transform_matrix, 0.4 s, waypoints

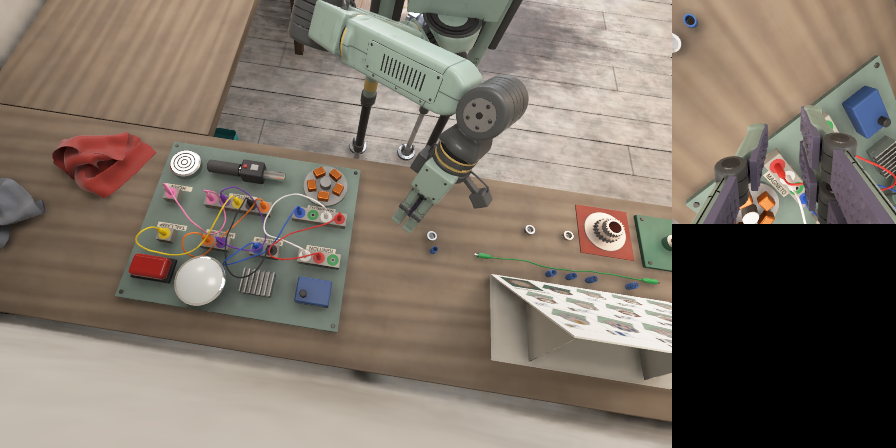R 680 -59 199, 25 -19 -95, 77 -55 32, 23. Base. Camera 932 -192 772, -35 -1 -94, -12 99 4
matrix: 0.581 0.773 0.254 0.680 0.814 -0.551 -0.187 -0.059 -0.005 0.315 -0.949 0.199; gripper: 0.023
base: 0.000 0.000 0.000

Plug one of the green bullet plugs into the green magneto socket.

matrix: 0.370 0.924 0.099 0.679 0.928 -0.362 -0.090 0.088 -0.047 0.125 -0.991 0.199
